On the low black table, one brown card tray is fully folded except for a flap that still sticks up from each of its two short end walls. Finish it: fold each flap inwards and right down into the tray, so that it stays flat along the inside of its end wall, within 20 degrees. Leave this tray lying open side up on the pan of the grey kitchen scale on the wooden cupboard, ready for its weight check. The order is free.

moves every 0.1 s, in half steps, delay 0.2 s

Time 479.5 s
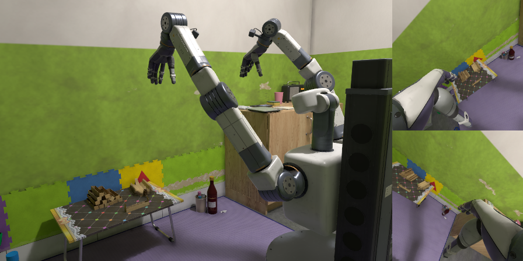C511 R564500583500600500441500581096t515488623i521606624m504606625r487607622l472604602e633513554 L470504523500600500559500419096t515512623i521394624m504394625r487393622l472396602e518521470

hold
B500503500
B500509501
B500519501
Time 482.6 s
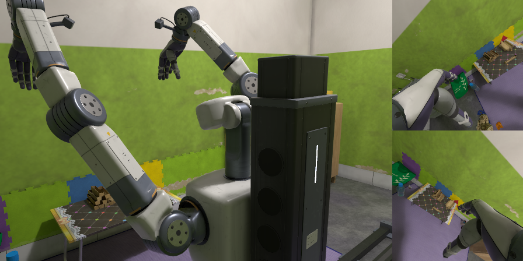C511 R474500518500600500437500578096t515488623i521606624m504606625r487607622l472604602e544513493 L384504453500600500563500422096t515512623i521394624m504394625r487393622l472396602e434521402

Lt552455494i503480490m500483497r499490497l499497498
Lt558427475i505465476m500470490r498479491l496495496
Lt529411456i505468475m500463481r496475486l491488490
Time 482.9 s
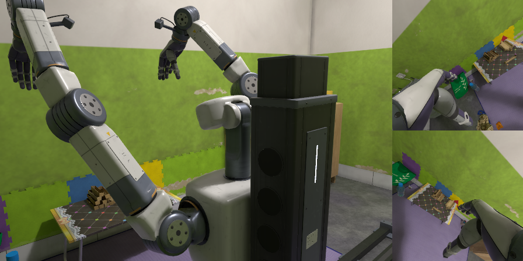C511 R474500517500600500437500578096t515488623i521606624m504606625r487607622l472604602e544513493 L384504453500600500563500422096t521509624i521393624m504393625r487393622l472396602e434521402

Lt494426458i503482483m500476486r496475481l489482483
Lt480456474m500487490r497484486
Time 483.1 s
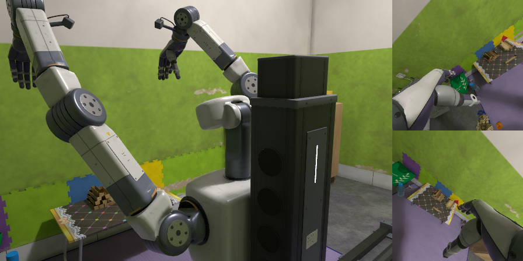C511 R474500517500600500437500578096t515488623i521606624m504606625r487607622l472604602e544513493 L384504453500600500563500422082t566473618i524375615m504376622r487383618l471394602e434521402

Lt484483491i500499499m501493494r499494495l497495495
Lt492500502i495513512m500508506r500504504l499498498
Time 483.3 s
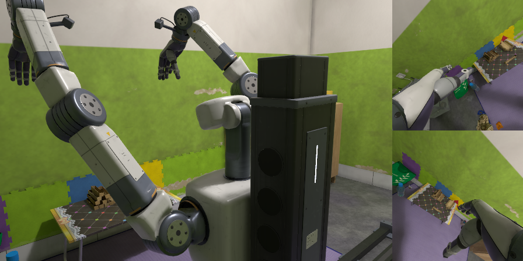C511 R474500517500600500437500578096t515488623i521606624m504606625r487607622l472604602e544513493 L384504453500600500563500422045t576416585i526359600m504354609r484366608l464386595e434521402

Lt494515510i490545526m499551520r501529517l501513510
Lt487530512i491576525m500595501r504578510l507550515
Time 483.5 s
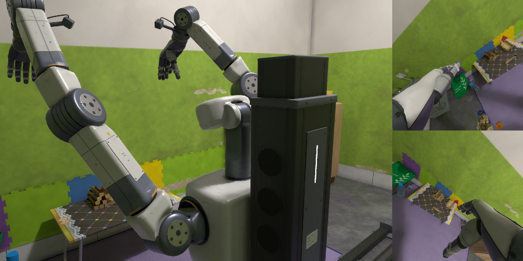C511 R474500517500600500437500578096t515488623i521606624m504606625r487607622l472604602e544513493 L384504453500600500563500422030t562400576i526359601m504350606r483358601l461379588e434521402

Lt476541505i496575512m502589465r507593472l514577491
Lt471540496i500546500m503553450r506567451l514565463
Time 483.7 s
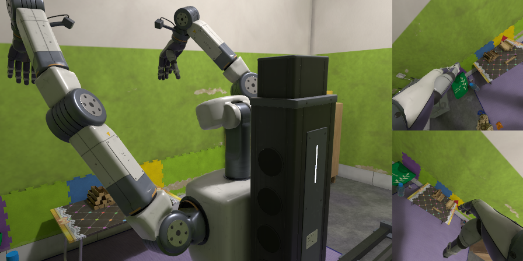C511 R474500517500600500437500578096t515488623i521606624m504606625r487607622l472604602e544513493 L384504453500600500563500422018t557403581i521374614m504366617r483368609l461382591e434521402

Lt477529492i501521497r503524458l513529458
Lt488514496i500504499r501503483l506504477
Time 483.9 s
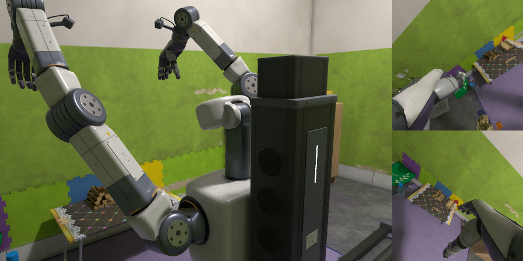C511 R474500517500600500437500578096t515488623i521606624m504606625r487607622l472604602e544513493 L384504453500600500563500422000t545426588i516429629m504441609r487436612l465433605e434521402

Lt495504497i500502499m500501497r500501494l501500491
Rt502501500i500501500 Lt497503499i500504499r500499496
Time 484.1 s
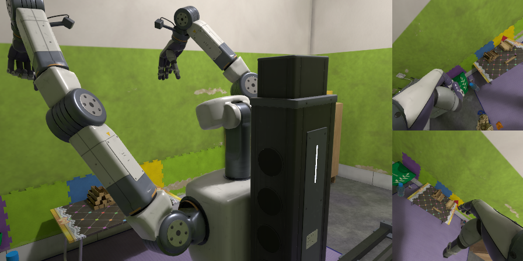C511 R474500517500600500437500578096t515488623i521606624m504606625r487607622l472604602e544513493 L384504453500600500563500422000t528450584i517447626m506456578r490460573l477461569e434521402

Rt524515503i501509496m500505499r500501500 Lr500499497l500500498
Rt552545494i502520490m500517497r499510496l499503498 Lt498502499l500500499
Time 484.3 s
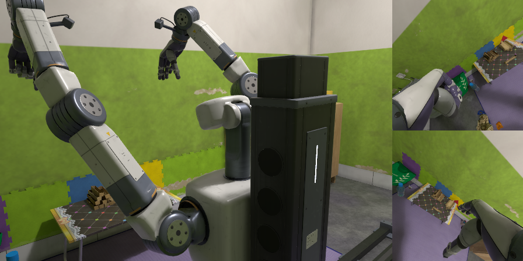C511 R474500517500600500437500578096t515488623i521606624m504606625r487607622l472604602e544513493 L384504453500600500563500422000t524453582i517448626m506456575r490461569l478461562e434521402

Rt557573475i505535476m500530490r498521491l496505496
Rt529589456i505532475m500537481r496525486l491512490
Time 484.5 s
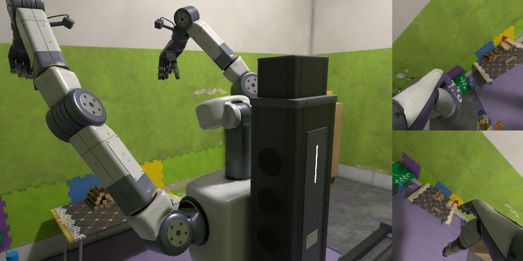C511 R474500517500600500437500578096t521491624i521607624m504607625r487607622l472604602e544513493 L384504453500600500563500422000t522455581i517451625m506457575r490460567l478461560e434521402

Rt494574457i503518483m501528481r496525482l489518483
Rt480544473m501515488r497516487
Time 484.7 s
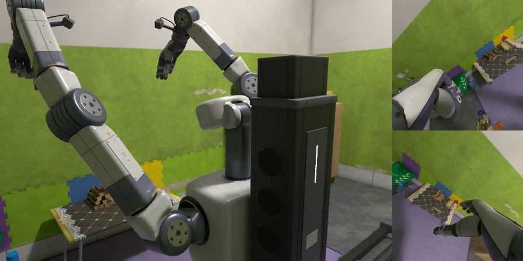C511 R474500517500600500437500578082t566527618i523625615m504624622r487617618l471606602e544513493 L384504453500600500563500422000t521456580i517452625m506457575r490460566l478461560e434521402

Rt484518490i500500499m500504496r499505496l497505495
Rt496500501i496487512m499487510r500495504l499502498
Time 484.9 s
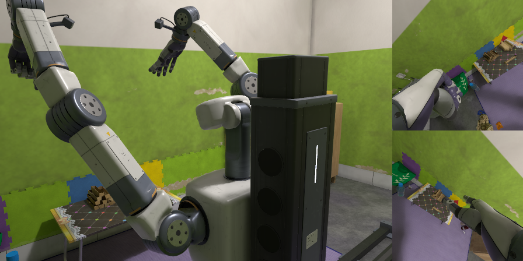C511 R474500517500600500437500578045t575584586i526641600m504647608r484634608l465614595e544513493 L384504453500600500563500422000t521456580i517452625m506457575r490460566l478461560e434521402

Rt495485510i491456525m499442521r502463519l501487510
Rt487470513i491427524m501404496r505419506l507450515
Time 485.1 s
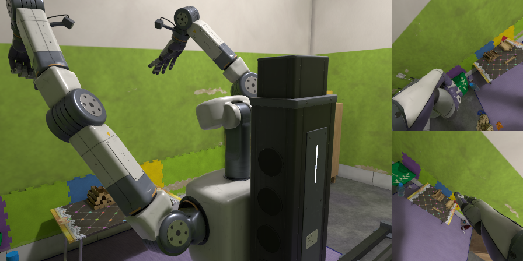C511 R474500517500600500437500578030t561600576i526640601m505652604r483641601l461621588e544513493 L384504453500600500563500422000t521456580i517452625m506457575r490460566l478461560e434521402

Rt474459506i496426511m502412461r506411471l514423491
Rt469459495i500454500r505440446l514436463
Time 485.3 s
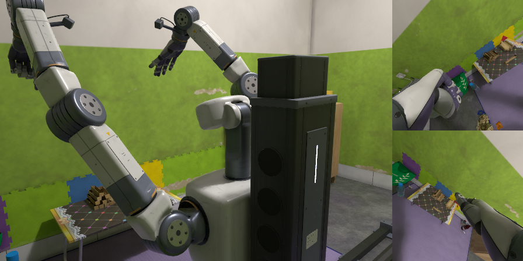C511 R474500517500600500437500578016t559597581i522625614m504631618r483630610l461618591e544513493 L384504453500600500563500422000t521456580i517452625m506457575r490460566l478461560e434521402

Rt477471495l513471458
Rt486484497i500496499m501498493
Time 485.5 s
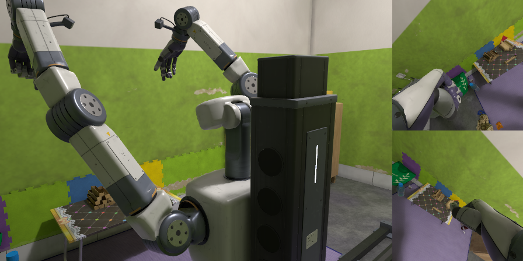C511 R474500517500600500437500578000t546574589i516571629m505556605r488560610l465567605e544513493 L384504453500600500563500422000t521456580i517452625m506457575r490460566l478461560e434521402

Rt495495497i500497499m501500494l501499492
R498504503t497498497i500495499l500500495 L499504504
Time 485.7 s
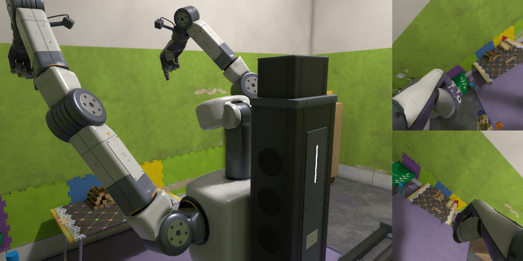C511 R474500517500600500437500578000t527550584i517554626m506544580r490540570l477539569e544513493 L384504453500600500563500422000t521456580i517452625m506457575r490460566l478461560e434521402

R493516512502498501500m500500497 L501516516502502501500
R489534524502496504500t499499499i500496499 L503532532503504502500e472520464
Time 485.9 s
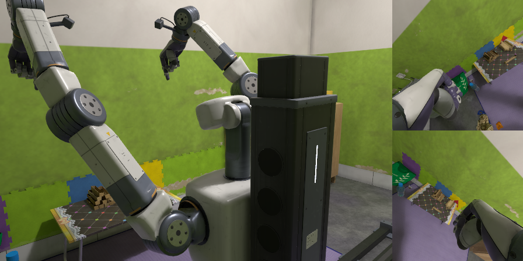C511 R474500517500600500437500578000t522545583i517553626m506544577r490540566l478538563e544513493 L384504453500600500563500422000t521456580i517452625m506457575r490460566l478461560e434521402

R483554539504494505500i500498500 L506552552506506502500e454534458
R475572549504492505500e551514569 L508566569508508503500e451542462
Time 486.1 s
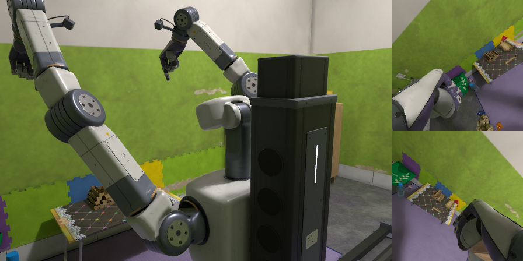C511 R474501518500600500437500577000t521545581i517549625m506544574r490540566l478539560e546513494 L384505454500600500562500422000t521456580i517452625m506457575r490460566l478461560e433521400

R470580555504490508500e543522578 L506576578508508503500e456540469
R471582558506490509500 L509580580509510502500e453544482
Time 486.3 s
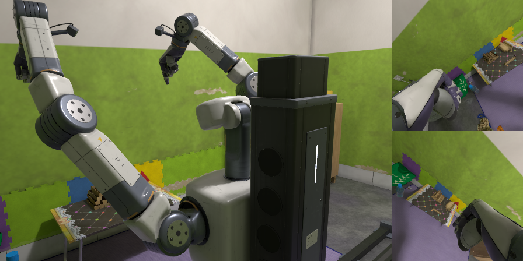C511 R472506522498600502435497576000t521544580i517548625m506544574r490540566l478539559e551513499 L384510459499600502561502421000t521456580i517452625m506457575r490460566l478461560e429524396

R474582558506490509500 L509580580509510502500e455546493
R472584557504492508500 L506580578510510503500e461542498
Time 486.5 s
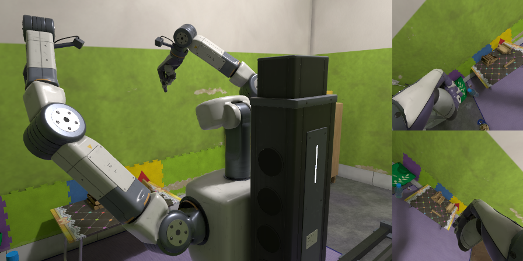C511 R469514528496600503433495574000t521544580i517547624m506544574r490540566l478539559e555515506 L385518467497600504558505419000t521456580i517452625m506457575r490460566l478461560e424528393

R472584557504492508500 L506580578509508504500e470534500
R473584555504490508500 L509580577509508504500e474530505
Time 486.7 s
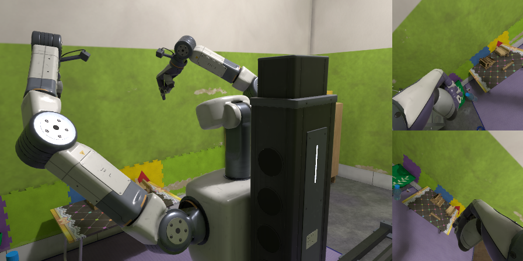C511 R466522533493600505431491571000t521544580i517546624m506544574r490540566l478539559e559518513 L386526475497600507555508417000t521456580i517452625m506457575r490460566l478461560e420533392

R473586555507490508500 L509582577509510504500e474528511
R475586556507490508500 L508582576509510502500e476528515
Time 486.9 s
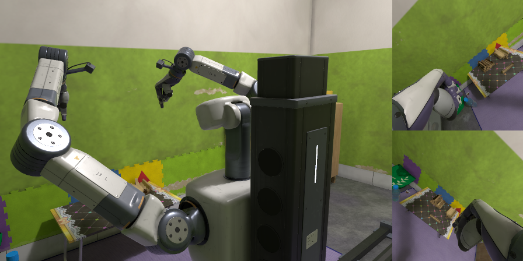C511 R463531539490599506429489569000t521544580i517546624m506544574r490540566l478539559e561521518 L386534483496599511553511416000t521456580i517452625m506457575r490460566l478461560e417537393

R474584553506490509500 L508582576509510502500e480524520
R474584553504492508500 L510582576509510504500
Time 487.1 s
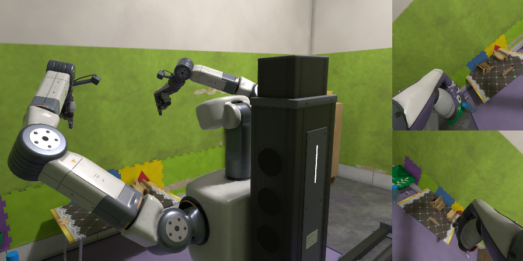C511 R460540545487599507427486566000t521544580i517546624m506544574r490540566l478539559e563524523 L388542492494599514550515415000t521456580i517452625m506457575r490460566l478461560e414539394

R474588553504492508500 L509584574509510504500
R474588553505490506500 L507584573510508503500
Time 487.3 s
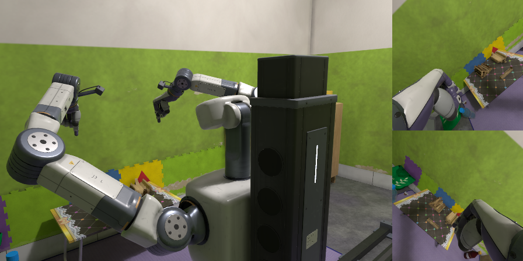C511 R458548551484598509425482563000t521544580i517546624m506544574r490540566l478539559e564528528 L388550499495598517547517413000t521456580i517452625m506457575r490460566l478461560e412542396

R476588552507490508500 L510584573510508503500e485522534
R476588552506492509500 L510584573509508504500e489520537
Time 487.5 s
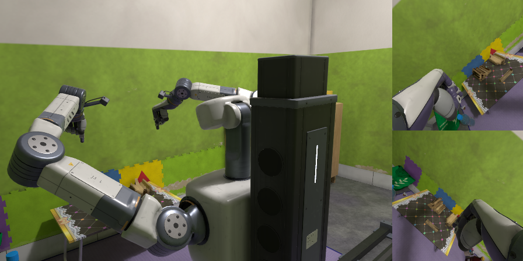C511 R455557556482598510423479561000t521544580i517546624m506544574r490540566l478539559e564532532 L389559507493598520543521412000t521456580i517452625m506457575r490460566l478461560e410544398

R477588550506492509500 L510584570508510503500e489522542
R478590551504490508500 L508588572508510503500e488526546
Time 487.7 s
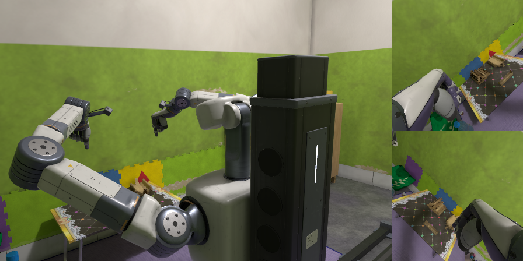C511 R452566562479597511422476558000t521544580i517546624m506544574r490540566l478539559e564536536 L390568515493597523541524412000t521456580i517452625m506457575r490460566l478461560e408547402

R477590550504490508500 L510590570509510504500e489528547
R478592549506490509500 L512590570509508504500e492530550
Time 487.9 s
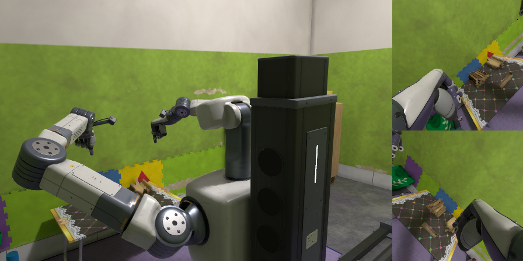C511 R450575567476596512421473555000t521544580i517546624m506544574r490540566l478539559e564541540 L391576522492596526537527411000t521456580i517452625m506457575r490460566l478461560e407549406

R479592547507492508500 L511588568509508504500e494532554
R481592545507492508500 L511590568509510504500e495534556
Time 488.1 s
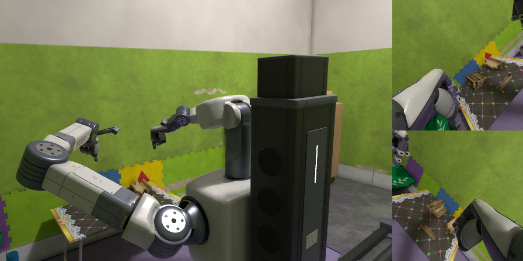C511 R447584572473595513420470552000t521544580i517546624m506544574r490540566l478539559e563546543 L392585530492595529534530411000t521456580i517452625m506457575r490460566l478461560e406552411

R479594544506490509500 L510590566510510503500e496538558
R480596543504490508500 L510592563510508503500
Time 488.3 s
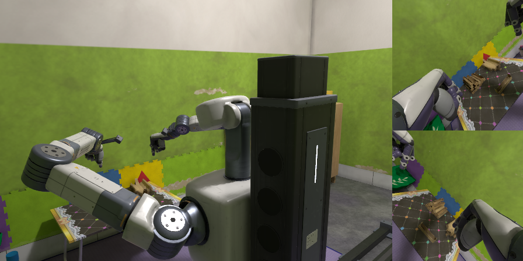C511 R445594577470594514419467548000t521544580i517546624m506544574r490540566l478539559e561551546 L393594537492595531531533411000t521456580i517452625m506457575r490460566l478461560e406555417

R483596542504492508500 L511592561509508504500
R483594539507492508500 L512594560509510504500
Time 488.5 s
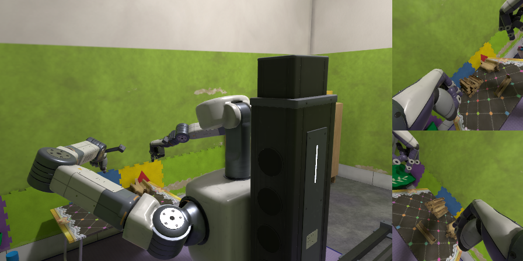C511 R443603581467593515418464545000t521544580i517546624m506544574r490540566l478539559e559556549 L395603544492593535527536411000t521456580i517452625m506457575r490460566l478461560e405559423

R484596538507490508500 L512596557509510504500
R485598536506490509500 L513598555508508503500
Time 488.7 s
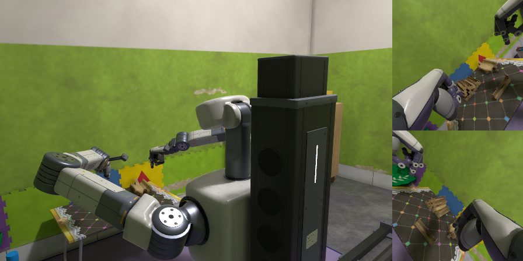C511 R441613585464592515418461542000t521544580i517546624m506544574r490540566l478539559e557562551 L396613550492592538524539411000t521456580i517452625m506457575r490460566l478461560e405564429

R487600533506492509500 L513598552508508503500
R490596530505492506500 L514594548509508504500
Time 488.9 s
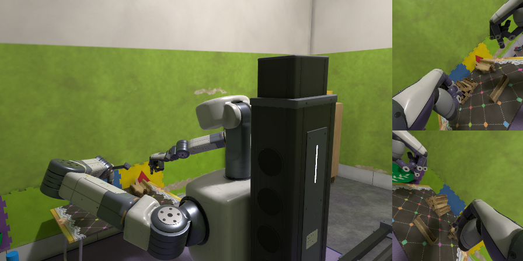C511 R439623589461591516417458538000t521544580i517546624m506544574r490540566l478539559e555569553 L397622556492591541520542411000t521456580i517452625m506457575r490460566l478461560e405571434

R492586524 L511588538
R494568518502498504500 L508572529504502501500
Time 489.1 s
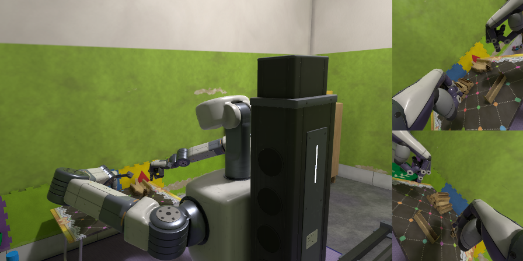C511 R438633593458589516418455535000t521544580i517546624m506544574r490540566l478539559e553576554 L399632562492590543517544412000t521456580i517452625m506457575r490460566l478461560e406579440

R496552512 L507548520
R498532509 L506532512
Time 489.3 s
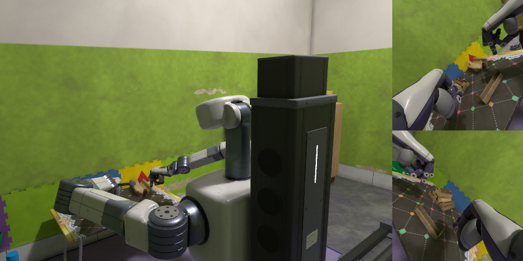C511 R437642595457589516417454532000t521544580i517546624m506544574r490540566l478539559e549581554 L400642566492589545515546412000t521456580i517452625m506457575r490460566l478461560e407588443

R498510503 L502514504
hold
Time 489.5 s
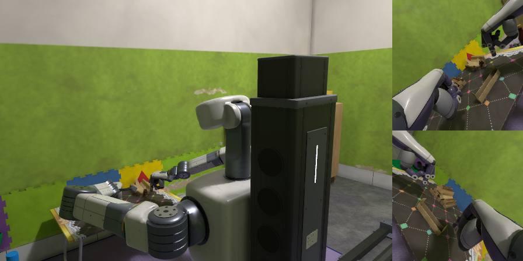C511 R436648597456588516418453532000t521544580i517546624m506544574r490540566l478539559e549587554 L401648568492588546514547413000t521456580i517452625m506457575r490460566l478461560e408593446

hold
hold
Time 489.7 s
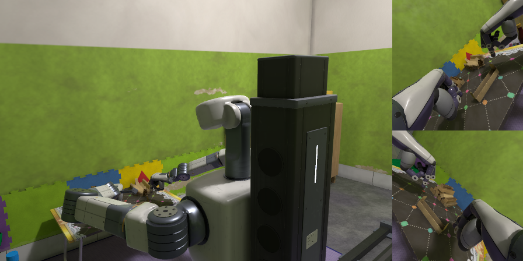C511 R436650597455588516418453532000t521544580i517546624m506544574r490540566l478539559e548588554 L401649569492588546514547413000t521456580i517452625m506457575r490460566l478461560e409595446

hold
R494500505 L500506503
R489500512498502499500 L501512506
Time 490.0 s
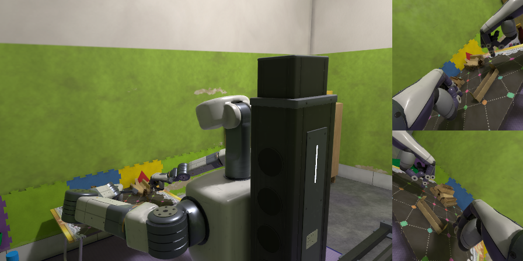C511 R436650597455588516418452532000t521544580i517546624m506544574r490540566l478539559e548588554 L401649569492588546514547413000t521456580i517452625m506457575r490460566l478461560e409596446

R484510511500504500500 L503520510
R488524509500506500500 L504524511
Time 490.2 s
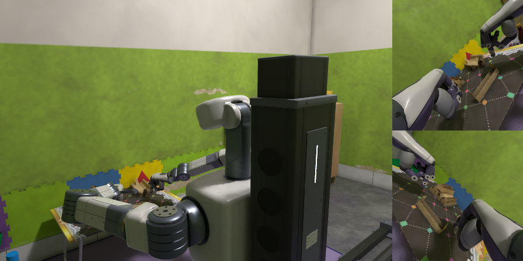C511 R436650597455588516418453532000t521544580i517546624m506544574r490540566l478539559e547588554 L401650569492588546515547413000t521456580i517452625m506457575r490460566l478461560e409596446

R494540505 L503528512
R492534501500504500500 L503528512
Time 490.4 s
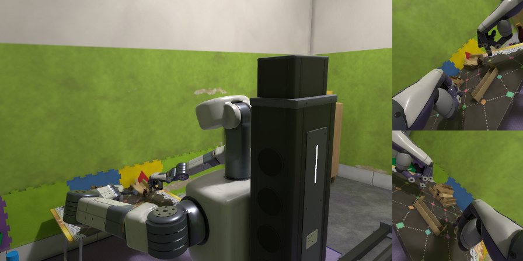C511 R434650598456588517418452533000t521544580i517546624m506544574r490540566l478539559e544586553 L401651570492588546515547413000t521456580i517452625m506457575r490460566l478461560e410597447

R491526496 L506520512
R492520494 L510516510
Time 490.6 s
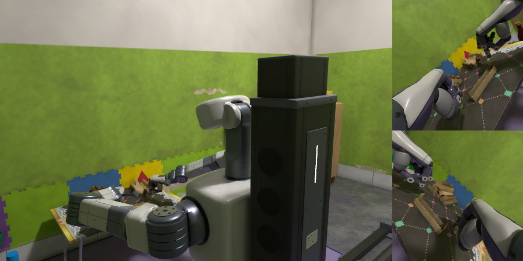C511 R433654599456588517419453535000t521544580i517546624m506544574r490540566l478539559e544592553 L402655571492588546514547413000t521456580i517452625m506457575r490460566l478461560e411599449

R486508489 L512508511
R484506488 L515504514
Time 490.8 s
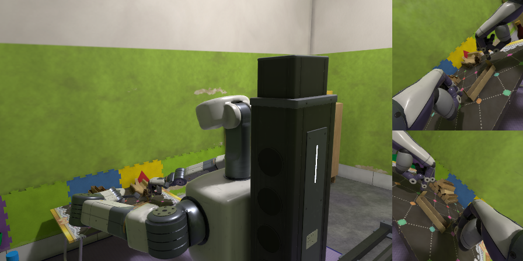C511 R433657599456588517419453536000t521544580i517546624m506544574r490540566l478539559e544597553 L403657572492588546514547413000t521456580i517452625m506457575r490460566l478461560e412601450

R484504488 L516506515e512500517
R485508486 L515508514e512502517
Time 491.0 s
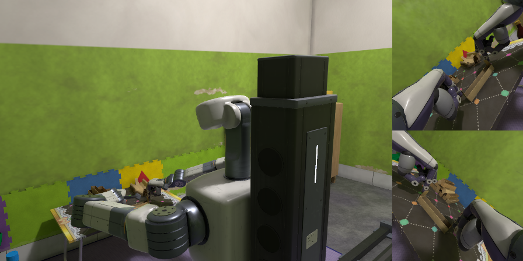C511 R431658598456588518419453536000t521544580i517546624m506544574r490540566l478539559e544599553 L404658573492588546514547413000t521456580i517452625m506457575r490460566l478461560e413602451

R487512488 L514512511e510510513
R490516493 L510516507e509516504
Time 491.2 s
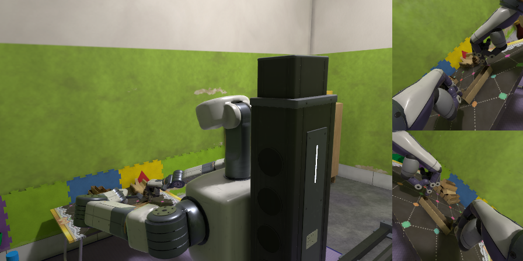C511 R430658596456588518419453536000t521544580i517546624m506544574r490540566l478539559e543601552 L405658575492588546515547413000t521456580i517452625m506457575r490460566l478461560e414603453

R495518496 L505518504
R500518500 L502518501
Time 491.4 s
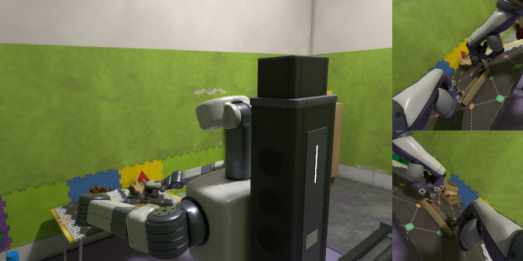C511 R428660595456588518419453536000t521544580i517546624m506544574r490540566l478539559e542603552 L407659576492588546514547413000t521456580i517452625m506457575r490460566l478461560e415603454

R503516502 L497516498
R506510505 L492512494
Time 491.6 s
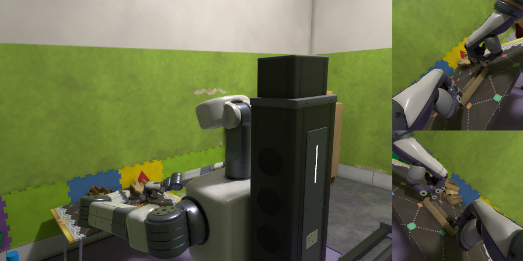C511 R428661595456588518419453536000t521544580i517546624m506544574r490540566l478539559e542605551 L407661576492588546515547413000t521456580i517452625m506457575r490460566l478461560e416605455

R508504506 L490504493
R508502509 L490502493
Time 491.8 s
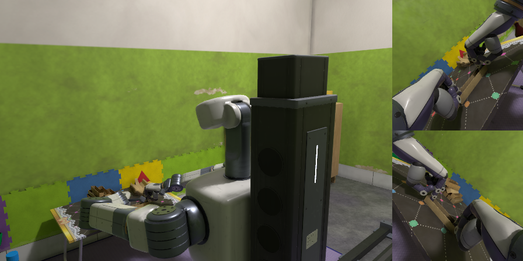C511 R428663595456588518419453536000t521544580i517546624m506544574r490540566l478539559e542606551 L407663576492588546514547413000t521456580i517452625m506457575r490460566l478461560e417606455

R505500506i500502501
hold
